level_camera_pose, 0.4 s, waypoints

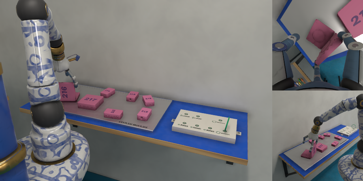R -370 471 1206, 0 94 33, 2 33 -94, 117, tips 0 -62 148, 60 32 148, -60 32 148. Base. Camera 584, 0 40 92, 100 0 0
R407618552500594533502533406117t500500500i500500500m500500500 B500500500

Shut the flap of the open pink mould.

R407620563499594534503534406102i490497502m509498501
